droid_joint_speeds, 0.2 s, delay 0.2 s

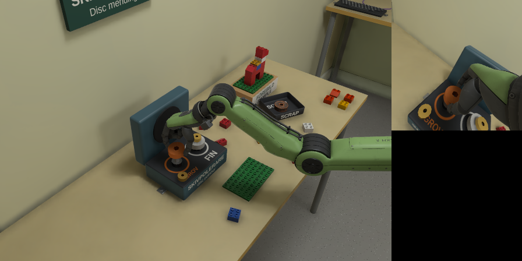R joints 66 -3 55 -80 10, 770 -108 127, 8 13 -99, 99 -9 7, 29, tips 16 15 125, 15 74 125, 6 45 63, -10 43 56. Torso joints 536. Base. Camera 451 597 848, 26 -72 -65, -94 -35 0

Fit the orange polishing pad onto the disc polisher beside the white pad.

[-0.11, 0.00, -0.02, 0.13, -0.01, 0.85, 0.000, 0.000, 0.000, 0.000, 0.000, 0.000, 0.000, 0.000, 0.000, 0.000, 0.000, 0.000, 0.000, 0.000, 0.000, 0.00]
